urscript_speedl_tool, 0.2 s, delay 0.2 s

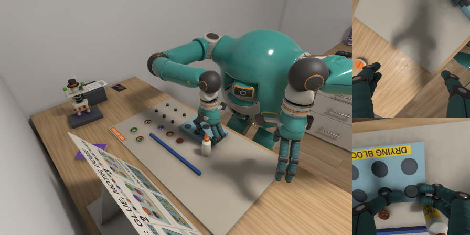R 91 528 582, 1 100 0, 63 0 -78, 29, tips 0 -24 129, 12 23 131, -12 22 131. L 260 426 391, 1 100 0, 24 -1 97, 126, tips 0 72 145, 12 -71 146, -12 -71 147. Base. Camera 557, -3 59 81, 100 5 0

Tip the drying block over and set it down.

speedl(in_tool([-0.004, -0.005, -0.089, 0.00, 0.00, 0.00]), a=5) # right
rq_move(171) # right
set_thumb([0.000, 0.003, 0.005]) # right
set_index([0.000, 0.000, 0.000]) # right
set_middle([0.000, 0.000, 0.000]) # right
speedl(in_tool([0.073, 0.013, 0.012, 0.04, -0.06, 0.11]), a=5) # left
rq_move(0) # left
set_thumb([0.000, 0.000, 0.000]) # left
set_index([0.000, 0.000, 0.000]) # left
set_middle([0.000, 0.000, 0.000]) # left
set_base([0.000, 0.000, 0.00])
